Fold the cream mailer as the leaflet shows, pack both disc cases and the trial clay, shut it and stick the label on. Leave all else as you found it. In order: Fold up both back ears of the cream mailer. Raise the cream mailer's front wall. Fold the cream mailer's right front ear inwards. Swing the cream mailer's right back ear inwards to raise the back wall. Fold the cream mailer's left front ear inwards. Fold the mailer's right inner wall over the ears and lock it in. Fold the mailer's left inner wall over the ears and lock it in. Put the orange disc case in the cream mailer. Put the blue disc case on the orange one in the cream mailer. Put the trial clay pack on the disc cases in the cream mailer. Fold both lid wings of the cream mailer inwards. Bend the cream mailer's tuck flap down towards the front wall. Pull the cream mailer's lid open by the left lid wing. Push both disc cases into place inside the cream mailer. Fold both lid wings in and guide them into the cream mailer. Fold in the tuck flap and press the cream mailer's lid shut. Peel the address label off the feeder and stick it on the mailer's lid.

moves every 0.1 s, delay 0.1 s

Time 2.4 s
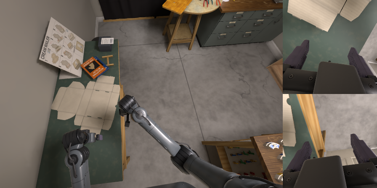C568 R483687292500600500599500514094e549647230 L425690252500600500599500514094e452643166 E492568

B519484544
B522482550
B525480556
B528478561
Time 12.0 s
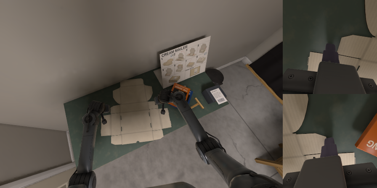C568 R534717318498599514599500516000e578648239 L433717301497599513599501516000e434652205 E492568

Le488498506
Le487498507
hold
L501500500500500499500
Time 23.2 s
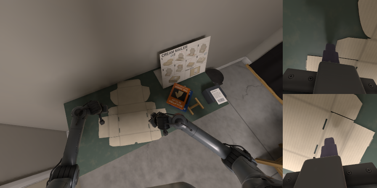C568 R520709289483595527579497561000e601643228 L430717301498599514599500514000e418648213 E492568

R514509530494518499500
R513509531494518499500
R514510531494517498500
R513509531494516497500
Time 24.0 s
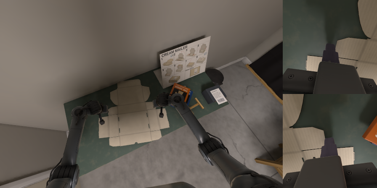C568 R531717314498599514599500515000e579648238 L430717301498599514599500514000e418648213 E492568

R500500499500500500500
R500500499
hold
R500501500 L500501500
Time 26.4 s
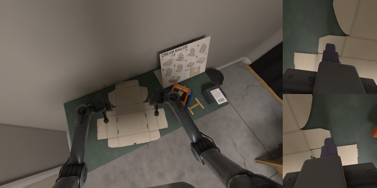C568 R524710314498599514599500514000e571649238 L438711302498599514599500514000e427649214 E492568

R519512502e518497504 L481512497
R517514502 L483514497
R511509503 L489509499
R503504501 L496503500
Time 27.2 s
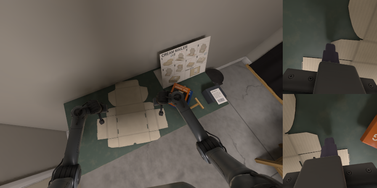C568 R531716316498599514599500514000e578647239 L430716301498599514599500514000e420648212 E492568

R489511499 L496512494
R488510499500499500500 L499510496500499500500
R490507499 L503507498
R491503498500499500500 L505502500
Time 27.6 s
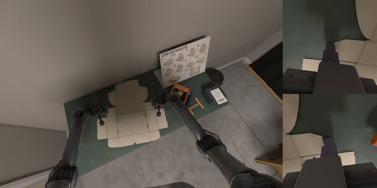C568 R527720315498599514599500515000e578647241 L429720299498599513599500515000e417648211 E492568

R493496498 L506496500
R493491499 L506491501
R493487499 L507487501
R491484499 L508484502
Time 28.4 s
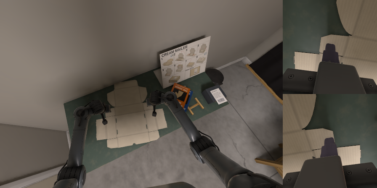C568 R519712313498599514599500516000e570648239 L436712300498599514599500516000e426650211 E492568

R474492496 L525492504
R473497495 L527496504
R473503495 L528503505e499498510
R472509496 L528509505
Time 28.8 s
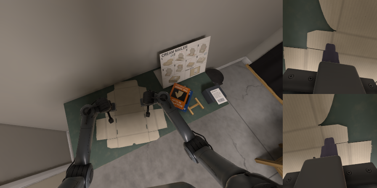C568 R506708311498599514599500516000e562648241 L449708302498599514599500516000e432650215 E492568

R474515496 L524515505
R480520496 L521520503
R486521497 L515521502
R491517499 L509517502
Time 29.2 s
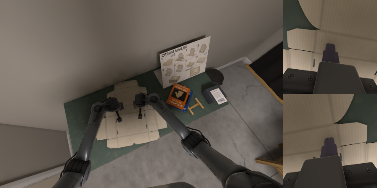C568 R496715310498599514599500516000e561646247 L459715304497599513599500517000e428648220 E492568

R496510499 L504510501
R499502500 L501502500
R503493500 L498492499
R505485500e502501496 L495485499
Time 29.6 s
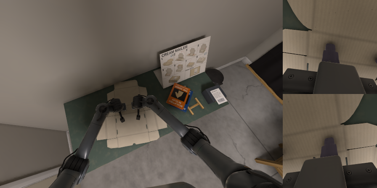C568 R494719310498599514599500516000e561646247 L460718304498599514599500516000e428648220 E492568

R506482501 L493482499
R506481502 L493481499
R507478500 L494480498
R508475499500499500500 L494479497
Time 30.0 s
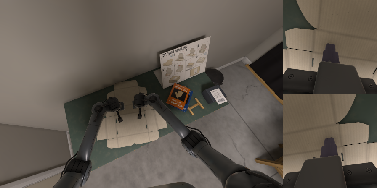C568 R497711310498599514599500516000e560647244 L458710304498599514599500516000e433650217 E492568

R510476493500495499500 L497479493
R511480484499491498500 L502481488501500500500
R511489474499488498500 L511489479
R510497467499484497500 L517499473502500501540
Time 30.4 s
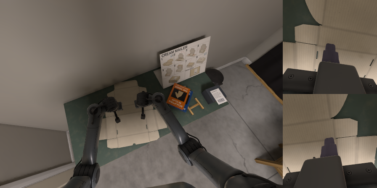C568 R501701307497599513597499523000e555649236 L457702301498599515599499516000e441651213 E492568

R510501465498482497500 L520509473502500501540
R507503467498482498500 L518516475502500501540
R505505470499482498500 L517523480502500500540
R505506471499482498500e508503476 L514529482502500500540
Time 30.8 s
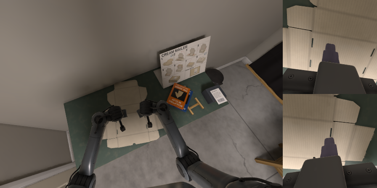C568 R505701292498599511588497548000e553651221 L465705290497598518599500516000e433652204 E492568

R504507473498482498500e508502478 L510528486502500500540e459490513
R503508474498482498500e509501482 L507523490502500500540
R503508475498482498500e511501484 L503513496501500499540
R504508475498482498500 L501504499500500499528
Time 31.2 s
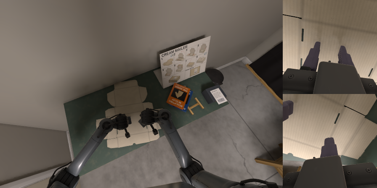C568 R507704278498600508569496573000e558652210 L470717283496598521599501516059e415647208 E492568

R503508474499482498500
R502508475499482499500e515500488
R503508474498482499500e515499488
R502508474498482499500e515499490
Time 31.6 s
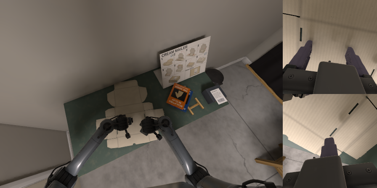C568 R508708267499600505546496589000e564652205 L470718283497598521599500516080e416648208 E492568

R499509474498482499500e516499496
R496510474499482499500e514500501
R494510474499482499500e514500505
R493510475499482499500e516499507
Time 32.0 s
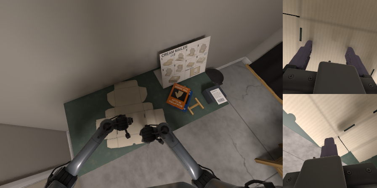C568 R507712255499600503519497598000e571652205 L470718283497598521599500516080e416648208 E492568

R492510474498482500500e515499510
R492510474498483500500e511499512
R493509478499485500500e507500513
R494507483499488500500e504500511
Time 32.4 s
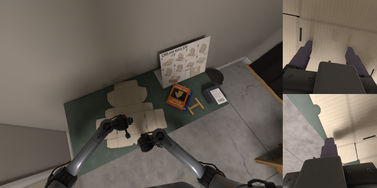C568 R504716245500600501495499600000e576652208 L470718283497598521599500516080e416647208 E492568

R497504491
R499501497499498500500
R500500500
R499500500500500500500
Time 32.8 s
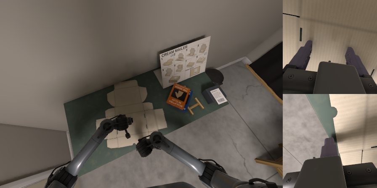C568 R503718241500600500484500599000e577652211 L470718283497598521599500516080e416648208 E492568

R500500500
hold
R500499500 L500499500500500500460
R500493502501502500500 L497491501500500500460
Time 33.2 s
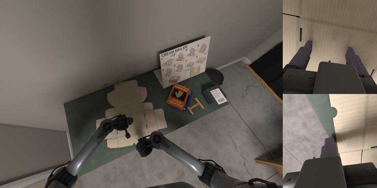C568 R503718241500600500484500599000e577652211 L470718283497598521599500516080e416648208 E492568

R501486504501504501500 L492482503500500500460
R502486509502508503500 L482477506499500500460
R503489514505513504500 L471476511498500500460
R504491521507515505500 L461484515498500500460
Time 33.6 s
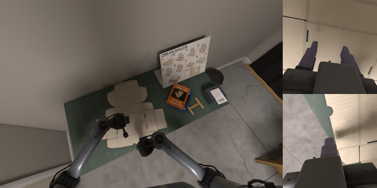C568 R503713242498600502491498600000e576651206 L466711284497598520599500516049e421649204 E492568

R504492523507515507500 L455494515498500500460
R503492524507515509500 L453503514498500500500
R504492525507515509500 L454510514498500500500
R506493526506515509500 L455516515498500500500
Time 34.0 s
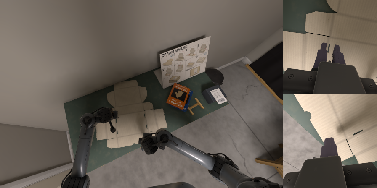C568 R505709252490598514515488598000e591648222 L447707290498599517599499516010e429651203 E492568

R506494527505515510500 L457520514498500500500e467491516
R507495529503516510500 L464518512e470490513
R507497530501516508500 L472514508499499500500e479492509
R508499530500517507500 L485509504e489495505
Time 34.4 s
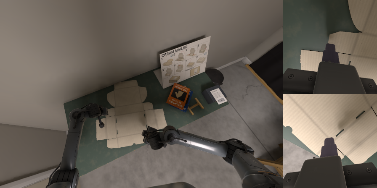C568 R508706264481595525539484590000e604640236 L429715297498599514599500516000e417648209 E492568

R510501530499517506500 Le496499501
R512503531497517504500 L501500500
R511505530496518503500e491507493
R510506531496518503500
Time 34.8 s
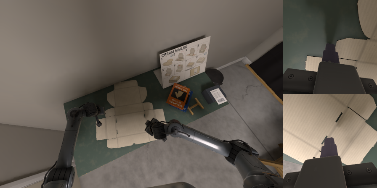C568 R512707278480594528563490577000e604640233 L425717298498599514599499517000e414647211 E492568

R511507531495518502500
R512507530494518501500
R512508530494518500500
R513509530494518499500
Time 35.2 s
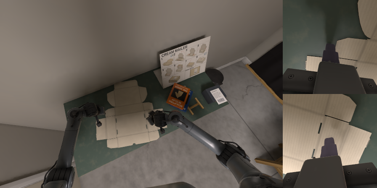C568 R517710291484595526582498557000e597644231 L425717298498599514599500517000e414647210 E492568

R513509530494517498500
R512509531494517498500
R512509531494517498500
R512509528494514498500
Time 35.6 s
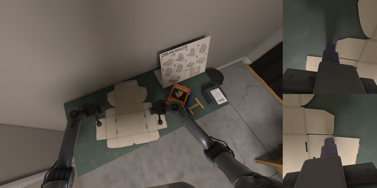C568 R523715307493598519595501530000e582648236 L425717298498599514599500517000e414647210 E492568

R509507522496511498500
R505503512498506498500
R502501503499502499500
hold
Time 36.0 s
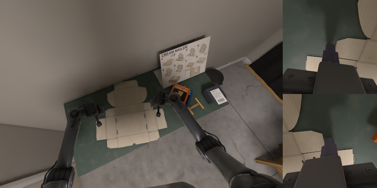C568 R526717314498599514599500517000e577647240 L425717298498599514599500517000e414647210 E492568

hold
R499504500 L501504500
R497508500 L502509501
R496510500 L504510501
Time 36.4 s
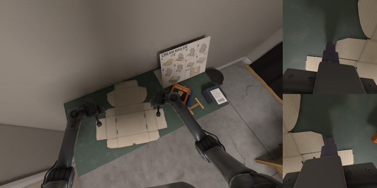C568 R526718314498599514599500516000e577647241 L425718298498599514599500517000e414646211 E492568

R494509500 L505508502
R492506499 L508506502
R491502498 L509503502
R489500498 L512501502
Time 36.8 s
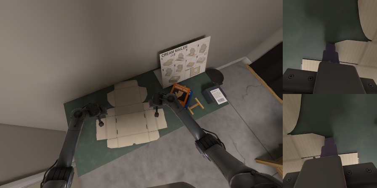C568 R524722314498599513599499516000e577647242 L427721298497599513599500517000e413646211 E492568

R486500498 L514501502
hold
R495500499
R495498499 L503500500
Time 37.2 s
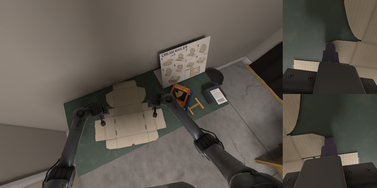C568 R522722314499599514599499516000e576647243 L430721299497599513599500517000e415647212 E492568

R495495499 L503497500
R497490499 L502492500
R497487499 L502487500
R496484499 L503484500
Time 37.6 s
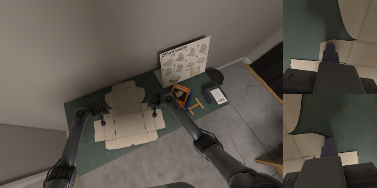C568 R520718314498599514599500517000e574647241 L431719299498599514599500517000e417647212 E492568

R496483500 L505482501
R495484499 L506484501
R497488499 L503488501
R505496501e501500501 L494496499
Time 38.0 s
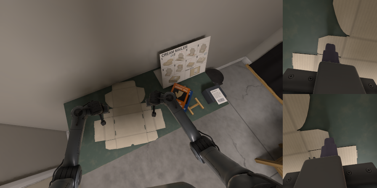C568 R519712313498599514599500517000e570648239 L433712299498599514599499517000e422649212 E492568

R515505503 L485505498
R520512504 L480512497
R518514502 L482514496
R511509502 L489509498
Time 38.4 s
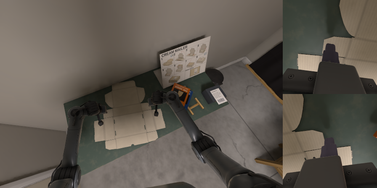C568 R525714314498599514599500517000e575648240 L427714298498599514599500517000e417648211 E492568

L497503500
hold
hold
hold
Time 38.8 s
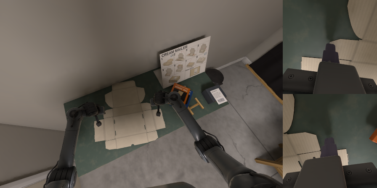C568 R526716315498599514599500517000e576648240 L425716298498599514599500517000e416647210 E492568

hold
R496505499 L497505497
R492510499500499500500 L495510495
R488511498 L495511495500499500500
R487510498500499500500 L498510497
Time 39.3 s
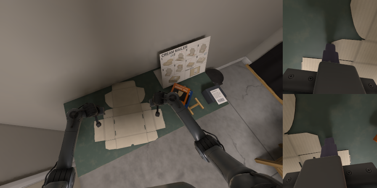C568 R525718314498599514599500517000e576647241 L424718297498599514599500517000e415647209 E492568

R488507498 L502507498
R491503498 L505503499
R493496499 L506496501
R494491498 L506491501
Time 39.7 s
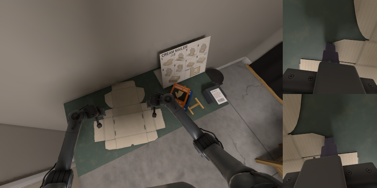C568 R520721314498599514598500518000e575647243 L424721296498599514598500518000e413647208 E492568

R493487498 L506487502
R491484498 L508484502500499500500
R488483498 L512482503
R485483498 L515483503
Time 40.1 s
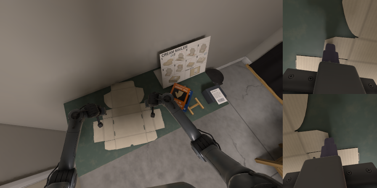C568 R516715313497599514598500518000e571648241 L428715297498599514598499518000e418648209 E492568

R481485496 L520485504
R477488495 L523488505
R475493495 L525492504
R473497495 L527497504
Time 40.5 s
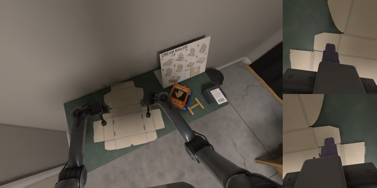C568 R508709311497599514598500518000e564648240 L436709298498599514598499519000e427650211 E492568

R473503495 L528503505
R473508495 L527509506
R475515495 L524515505
R479520496 L521520504
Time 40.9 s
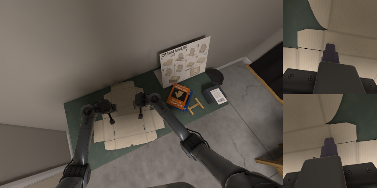C568 R495711309498599514598500518000e559646245 L449711301498599514598500519000e428649215 E492568

R486521497e498494515 L515521502
R491518498 L509517502e489495509
R496510500 L504510501
R499501500 L501502500
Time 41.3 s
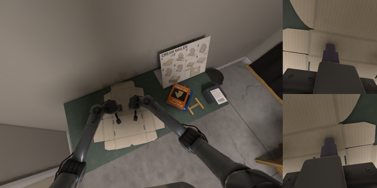C568 R489718308498599514598500518000e558644249 L455718302497599513598500519000e424648218 E492568

R503492500 L498493499
R506485501 L495485499
R506482501 L494482499
R506481501 L494481499
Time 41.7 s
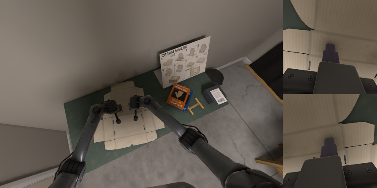C568 R490715308497599514598500518000e558645247 L454715301498599514598500519000e426649216 E492568

R507478501500499500500 L493480498
R508475499 L494478497
R509477492500496499500 L498478494
R511480484499491498500 L503482487500500501500
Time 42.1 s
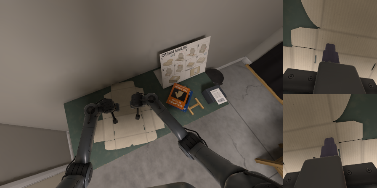C568 R494705308497599514598500520000e556648240 L451705300498599514598499519000e438651213 E492568

R512489475499487498500 L510490479501500501500
R511497468499484497500 L517498474502500501540
R510502465498482497500 L520508473502500501540
R508503467498482497500 L520516476502500501540
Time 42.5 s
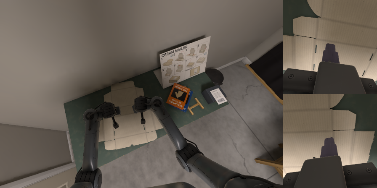C568 R498700298497599512593498537000e553650230 L456702292497599516598500518000e442652206 E492568

R506505469499482497500 L517524480502500500540e444493493
R505506472499482498500e508503477 L514529483502500500540e443489502
R505507474498482498500e510503478 L510528486502500500540
R504508474498482498500 L507523490502500499540
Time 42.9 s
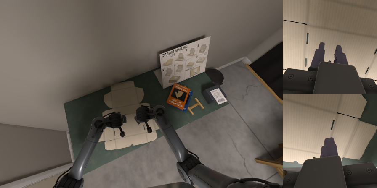C568 R501702284498600510579496561000e555652218 L463711283496598519598501518033e420649203 E492568

R503508475498482499500 L504514495501500499532
R504508475498482499500e511500485
R505508474499482498500e514500486
R504508474499482498500e515500488
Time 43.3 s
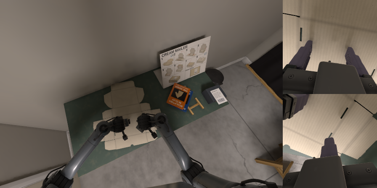C568 R503706271498600506556496583000e561652209 L465718280496598521598500519079e412647205 E492568

R502508475498482499500e513500490
R502508475498482499500
R500509474499482499500
R497509474499482499500e516500500
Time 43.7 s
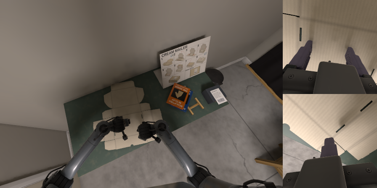C568 R504709261499600504534497594000e565652206 L465718280496598520598500519079e412647205 E492568

R495510474498482499500
R493511473498483499500
R492510474499482500500
R493510475499482500500
